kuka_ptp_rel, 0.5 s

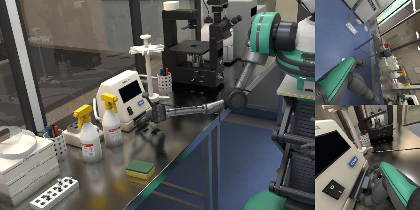R joints 31 10 46 70 -71 -90 151, 304 -689 32, -2 -79 -61, -100 1 1, 44, tips 15 7 119, 15 87 120, 6 44 74, -10 40 66, -21 39 60. L joints 15 26 -6 115 74 -59 63, 501 75 220, -5 -99 -13, -93 -1 37, 96, tips 15 12 123, 21 -106 124, 4 -106 125, -13 -107 122, -28 -104 102. Torso joints 228. Camera 1524 229 764, -76 -52 -40, -54 84 -8

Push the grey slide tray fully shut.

R: PTP_REL {A1 0.91, A2 2.05, A3 0.54, A4 -3.01, A5 0.50, A6 1.15, A7 0.50}
R: GRIP(44.4)
L: PTP_REL {A1 0.15, A2 -0.07, A3 -0.23, A4 0.04, A5 -0.30, A6 0.01, A7 0.22}
